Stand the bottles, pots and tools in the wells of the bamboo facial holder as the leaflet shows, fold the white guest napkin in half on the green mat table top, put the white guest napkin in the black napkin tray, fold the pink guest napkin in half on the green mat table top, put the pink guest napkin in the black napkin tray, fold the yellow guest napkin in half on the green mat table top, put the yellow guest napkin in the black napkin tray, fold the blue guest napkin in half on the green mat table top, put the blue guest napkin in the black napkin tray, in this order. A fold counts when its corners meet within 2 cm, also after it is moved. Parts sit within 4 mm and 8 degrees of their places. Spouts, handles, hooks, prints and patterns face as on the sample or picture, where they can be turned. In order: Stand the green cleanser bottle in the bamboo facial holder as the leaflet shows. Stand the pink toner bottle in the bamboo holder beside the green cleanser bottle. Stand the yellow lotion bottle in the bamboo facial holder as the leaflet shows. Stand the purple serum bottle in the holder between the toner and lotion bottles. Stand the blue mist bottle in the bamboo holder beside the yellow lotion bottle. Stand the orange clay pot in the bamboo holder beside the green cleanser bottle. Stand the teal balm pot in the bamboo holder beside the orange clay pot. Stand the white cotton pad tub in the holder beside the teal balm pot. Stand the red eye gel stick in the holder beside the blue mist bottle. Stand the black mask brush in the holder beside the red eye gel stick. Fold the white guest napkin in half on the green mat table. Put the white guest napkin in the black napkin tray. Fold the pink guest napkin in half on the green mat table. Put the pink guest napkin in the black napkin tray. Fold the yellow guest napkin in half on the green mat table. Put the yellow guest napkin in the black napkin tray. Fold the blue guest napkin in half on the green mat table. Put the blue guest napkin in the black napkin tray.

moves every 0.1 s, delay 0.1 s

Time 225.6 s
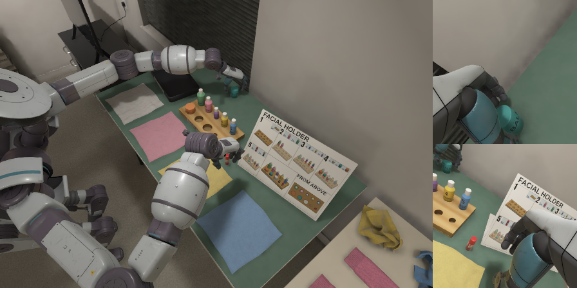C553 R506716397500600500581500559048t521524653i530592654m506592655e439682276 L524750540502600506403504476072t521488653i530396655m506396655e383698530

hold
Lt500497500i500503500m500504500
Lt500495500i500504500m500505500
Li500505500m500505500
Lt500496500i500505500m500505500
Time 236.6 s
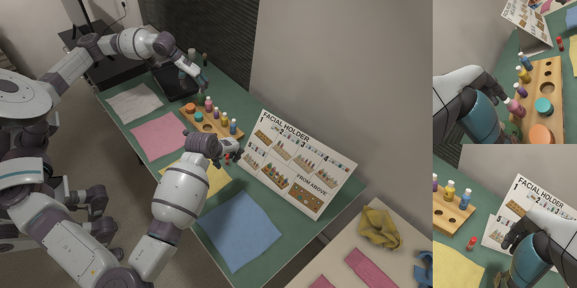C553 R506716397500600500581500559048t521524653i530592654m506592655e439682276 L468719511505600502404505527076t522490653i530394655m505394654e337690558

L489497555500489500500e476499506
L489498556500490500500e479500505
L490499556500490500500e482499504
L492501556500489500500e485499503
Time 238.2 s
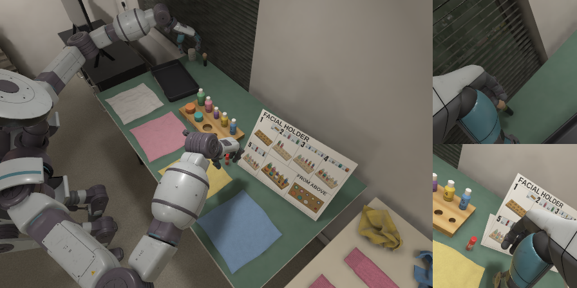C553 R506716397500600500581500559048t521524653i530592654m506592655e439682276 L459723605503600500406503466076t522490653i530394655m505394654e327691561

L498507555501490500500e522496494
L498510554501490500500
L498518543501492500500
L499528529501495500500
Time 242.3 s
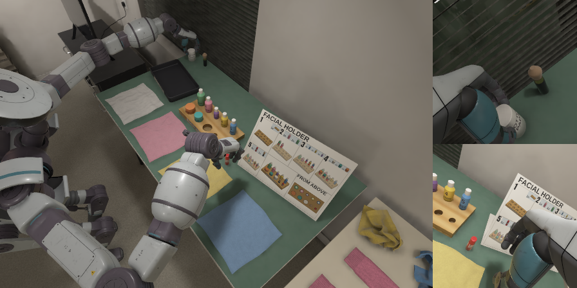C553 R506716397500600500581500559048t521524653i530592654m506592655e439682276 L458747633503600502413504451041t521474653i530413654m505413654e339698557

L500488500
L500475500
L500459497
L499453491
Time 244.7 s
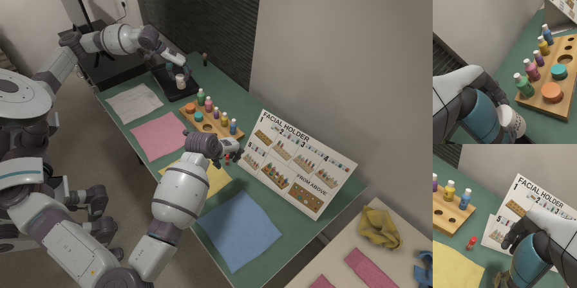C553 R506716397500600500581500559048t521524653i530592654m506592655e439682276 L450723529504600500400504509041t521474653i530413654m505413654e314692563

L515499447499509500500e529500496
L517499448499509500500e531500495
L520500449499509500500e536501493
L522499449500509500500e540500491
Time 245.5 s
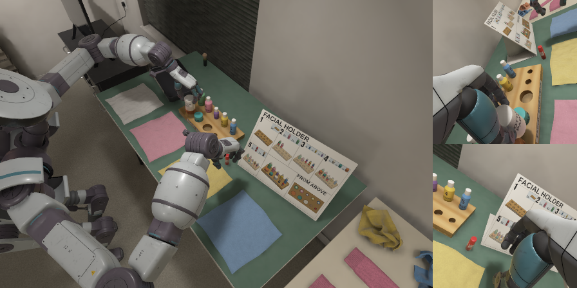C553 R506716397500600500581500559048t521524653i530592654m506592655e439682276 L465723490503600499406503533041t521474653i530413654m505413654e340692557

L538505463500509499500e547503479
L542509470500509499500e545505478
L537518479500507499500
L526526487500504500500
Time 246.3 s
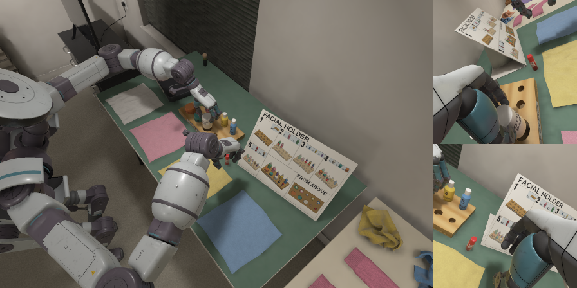C553 R506716397500600500581500559048t521524653i530592654m506592655e439682276 L485736472503600498412503547041t521474653i530413654m505413655e365698545

L499501500500500499500
hold
hold
L500502500
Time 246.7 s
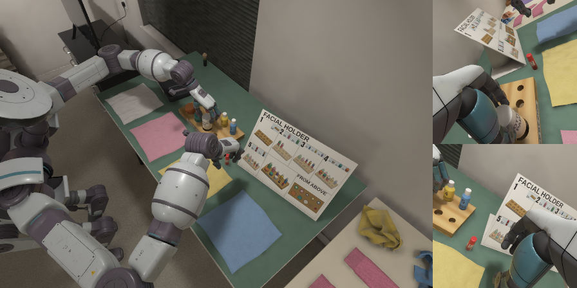C553 R506716397500600500581500559048t521524653i530592654m506592655e439682276 L485736472504600498412504547041t521474653i530413654m505413655e364699545

L499504500
L499505500
L500505500
hold
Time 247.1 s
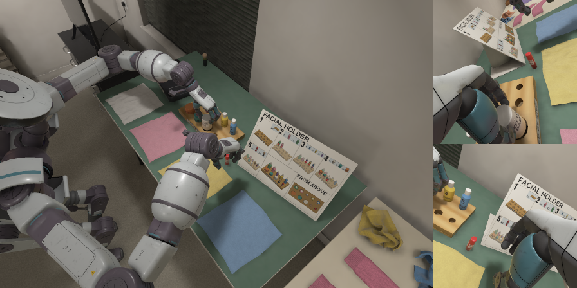C553 R506716397500600500581500559048t521524653i530592654m506592655e439682276 L484738472504600498412504547041t521474653i530413654m505413655e364699545

L500502500
hold
L500501500
L500502500
hold
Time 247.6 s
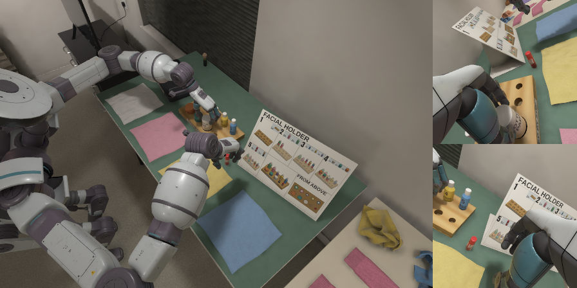C553 R506716397500600500581500559048t521524653i530592654m506592655e439682276 L484739472504600498412504547041t521474653i530413654m505413655e364700545

L500503500
L500503500
L500504500e500499500
L500504500e500498500
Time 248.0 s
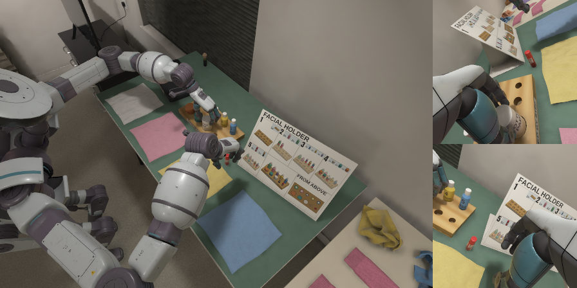C553 R506716397500600500581500559048t521524653i530592654m506592655e439682276 L484740472504600498412504547041t521474653i530413654m505413655e364700545

L500505500
L500506500
L500507500
L500506500
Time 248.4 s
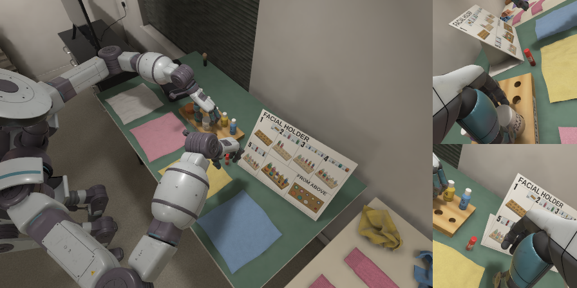C553 R506716397500600500581500559048t521524653i530592654m506592655e439682276 L484742472504600498412504547041t521474653i530413654m505413655e363701545

L500506500
L500505500
L500504500
L500503500
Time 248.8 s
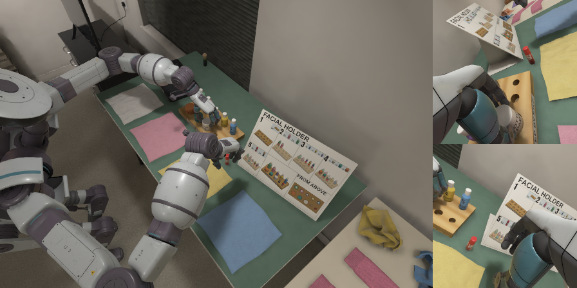C553 R506716397500600500581500559048t521524653i530592654m506592655e439682276 L484744472504600498412504547041t521474653i530413654m505413655e363702545

L500503500
hold
L500503500
hold
L500500500
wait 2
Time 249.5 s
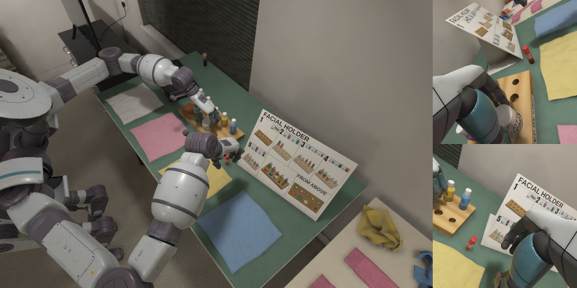C553 R506716397500600500581500559048t521524653i530592654m506592655e439682276 L484744472504600499412504547041t521474653i530413654m505413655e363702545

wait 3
Lt501486498i500508499
Lt501494499i500504499m500503499
Lt500501500i500501500m500501500
Li500499500m500499500
hold
Lt500500499i500499500m500498500
Lt500501500i500498500m500498500
Lt500505500i500494500m500494500
Lt500508501i500490500m500491500
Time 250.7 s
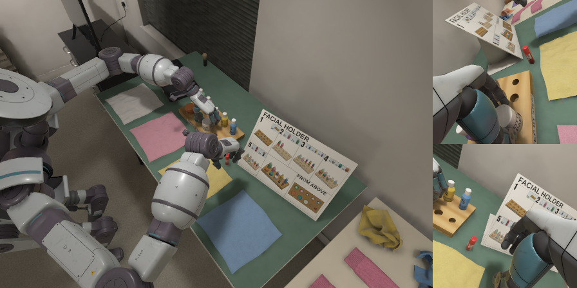C553 R506716397500600500581500559048t521524653i530592654m506592655e439682276 L484745472504600498412504547046t521477653i530410655m505410655e363702545

Lt500507500m501491500
L500500500t501503500m501495500
hold
hold
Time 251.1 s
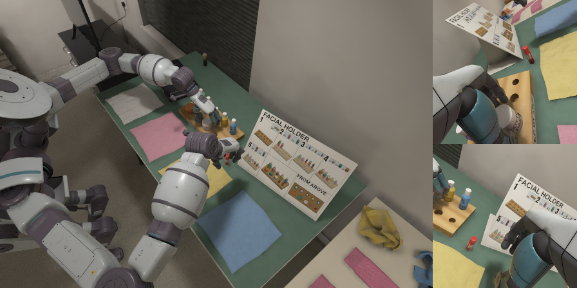C553 R506716397500600500581500559048t521524653i530592654m506592655e439682276 L484745472504600498412504547062t521484653i530401655m506401655e363702545

hold
R500501503t500501500i500499501m500499500 L500488500t500497500i500502500m500503500
R501501506t500504499i500499500 L500475500t500495500m500501500
R501502509500501500500t500501500i500500501 L500459500t500491499i500505499m500503499
R501502510i500499500 L499452502500499500500t500499500i500501500m500501500e504476499
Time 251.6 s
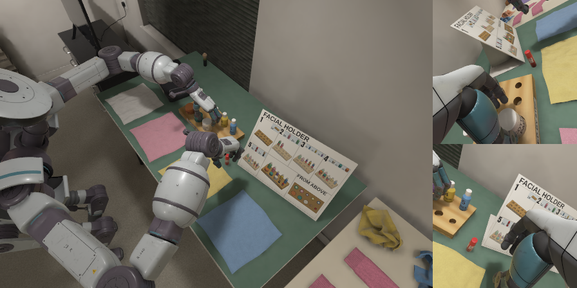C553 R506716399500600500581500558045t521526653i530591655m506592655e440682278 L484736472504600498412504547055t522479653i530404655m506403655e364699545

R501503511500501499500 L495451512500498500500e497475503
R501502512i500499500 L491459524500497500500e487480508
R500503513501501499500 L486476539500495500500e476490514
R501502513 L483488548499493500500e468496517
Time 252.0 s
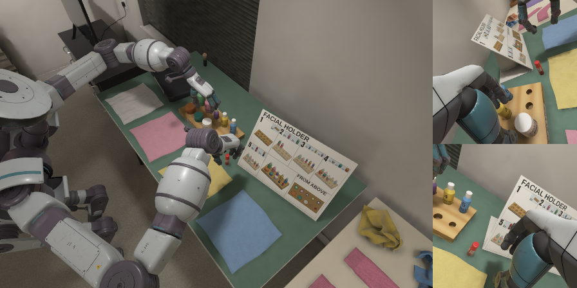C553 R506717403501600501582499558046t521525653i530591655m506592655e442681280 L482720478504600499410504544056t521480653i530403655m506403655e362692547

R501503512500501500500 L481498552499492500500e466501517
R501501512500501500500 L482496552500492499500e465499516
R500503512 L482498552500492500500e467500514
R501503512500501499500 L482497552500492500500e469500512
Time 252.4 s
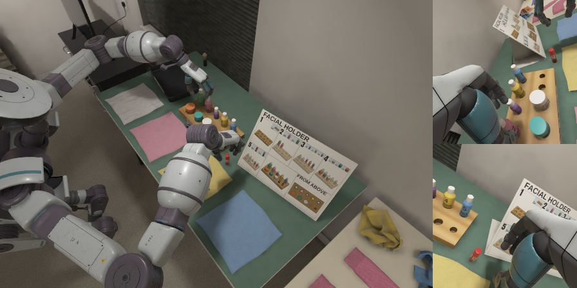C553 R507718409501600501583499556046t521525653i530591655m506592655e445682285 L474718502505600499405505532056t521480653i530403655m506403655e345691555

R502503512500501499500 L483498552500492500500e468500511
R501504512 L483499552500492500500e469500510
R501503512501501500500 L485499553500492500500e473500508
R501503512 L488499553501492500500e477500506
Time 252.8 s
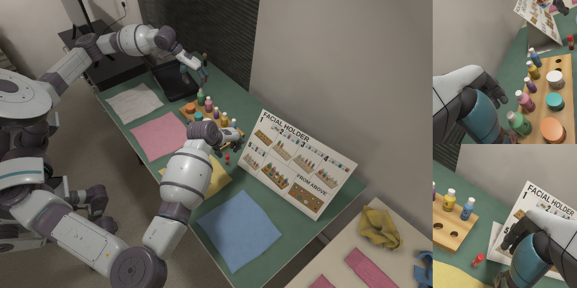C553 R507720414502600501583498555046t521525653i530591655m506592655e447682289 L468717524506600499402506521056t521480653i530403655m506403655e333691559

R502502512500501499500 L492500553501492499500e480500505
R501504511500501499500 L494501554500492499500e484500504
R501505511 L497502555500492500500
R501504511501501500500 L500501555500492500500
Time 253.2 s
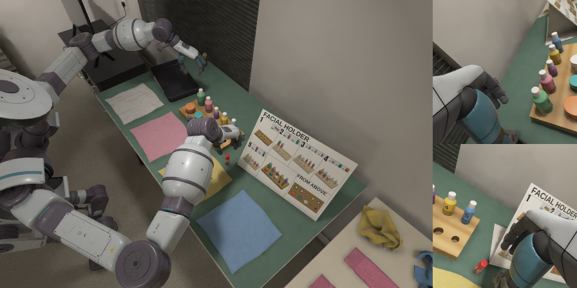C553 R508721418502600502584497554046t521525653i530591655m506592655e449682292 L466717543507600499401507512056t521480653i530403655m506403655e328691561

R501506511 L503504554501492500500
R501507510500501499500 L506505554501492499500e504500499
R501508509 L509505553501492499500e508498498
R501509508 L511504553500492499500
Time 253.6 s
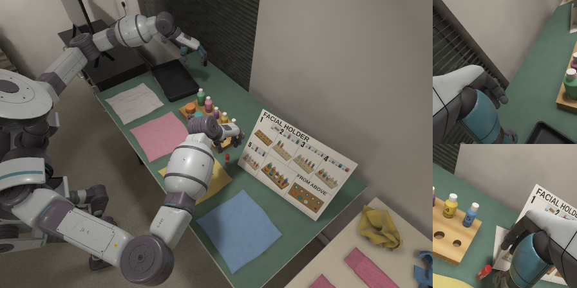C553 R508723422503600502585496553046t521525653i530591655m506592655e450682295 L468719565507600500400507501056t521480653i530403655m506403655e327692561

R501511505 L512505553501492499500
R501511504 L513505552501491499500
R501512502 L512506552501491499500
R500513501 L512505552501492499500e525497492
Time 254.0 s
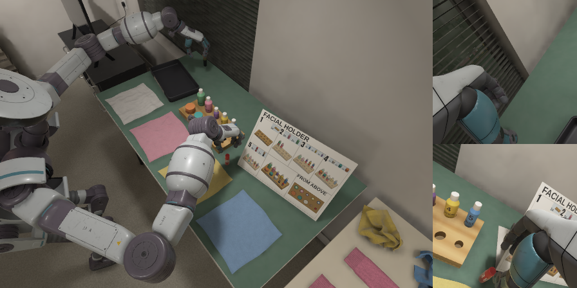C553 R509728424503600502585496553046t521525653i530591655m506592655e452684297 L473721589508600500401508487056t521480653i530403655m506403655e337692558

R500513500 L513506553501492499500e531493490
R500512500 L513506551501492499500
R500511500 L511513544501493499500
R500511500 L509520534502495500500
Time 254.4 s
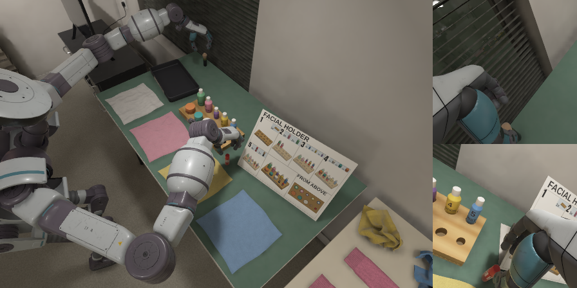C553 R509732425503600502585496553046t521525653i530591655m506592655e452686297 L478724608508600500403508478056t521480653i530403655m506403655e346690555

R500508500 L506523519
R500506499 L503521506
L501513500
hold
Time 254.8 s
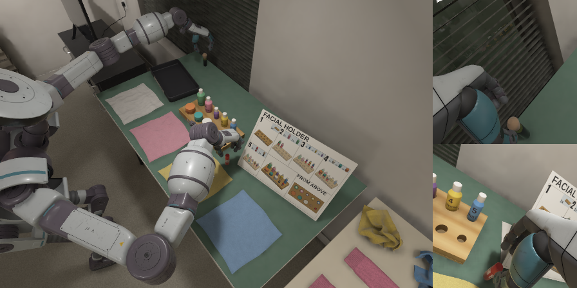C553 R509736424503600502585496553046t521525653i530591655m506592655e452687297 L479732615508600502403508475056t521480653i530403655m506403655e354693551

hold
R500500500
hold
hold
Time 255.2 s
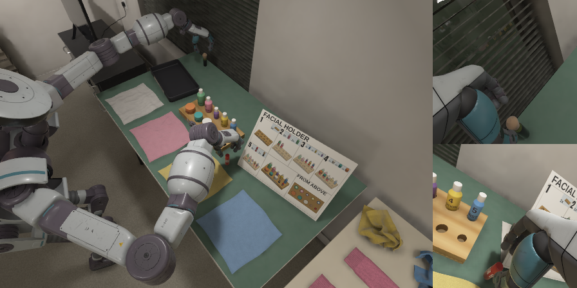C553 R509735424503600502585496553046t521525653i530591655m506592655e452687297 L480732615508600502403508475056t521480653i530403655m506403655e354693551

R500511500
R500522500 L500500500
R500526500e500507500
R501520500
R500510500
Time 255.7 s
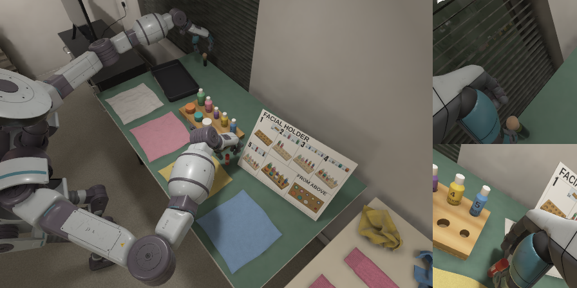C553 R509743424503600502585496553046t521525653i530591655m506592655e452690297 L480733615508600502403508475056t521480653i530403655m506403655e354693551

hold
hold
Rt500502500i500497500m500498500
Rt500505500i500494500m500495500
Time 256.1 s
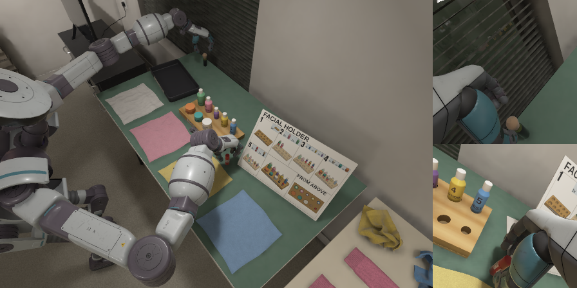C553 R509745424503600502585496553046t521525653i530590655m506591655e451691297 L480732615508600502403508475056t521480653i530403655m506403655e354693551

Ri500494500m500495500
Rt500505500i500493500m500495500
Rt500504500i500493500m500495500
Rt500504500i500493500m500495500
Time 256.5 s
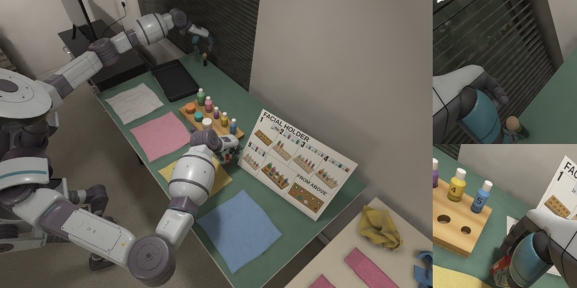C553 R509745424503600502585496553033t521531653i530582655m506585655e452691297 L480732615508600502403508475056t521480653i530403655m506403655e354693551

Rt500504500i500493500m500495500
Rt500504500i500493500m500495500
Rt500505500i500493500m500495500
Rt500505500i500493500m500495500
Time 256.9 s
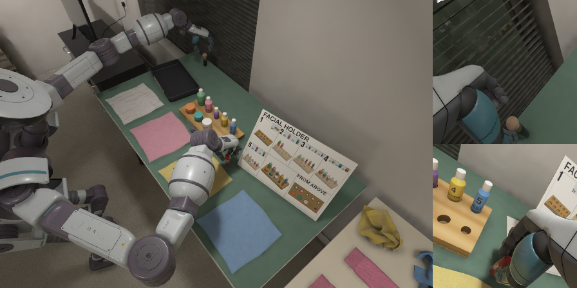C553 R509745424503600502585496553022t521535653i530574655m506579655e452691297 L480732615508600502403508475056t521480653i530403655m506403655e354693551

Rt500505500i500493499m500495500
Rt500505500i500493499m500495500
Rt500500499i500498499m500495500
Rm500495500
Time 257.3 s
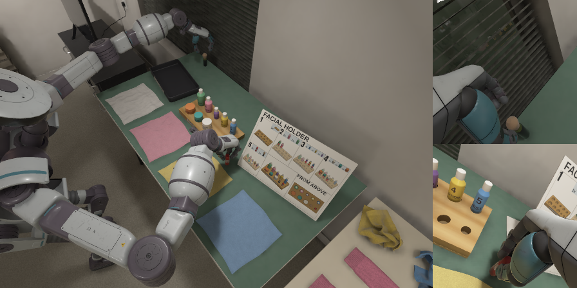C553 R509745424503600502585496553012t521538654i530568655m506573655e452691297 L480732615508600502403508475056t521480653i530403655m506403655e354693551

Rt500505499i500497499m500499499
Rt501510498i500495499
hold
Rm500498499
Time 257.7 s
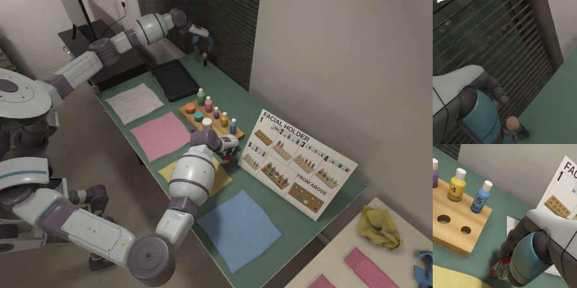C553 R509745424503600502585496553010t522540653i530567655m506573655e452691297 L480732615508600502403508475056t521480653i530403655m506403655e354693551

hold
Ri499495498
hold
hold
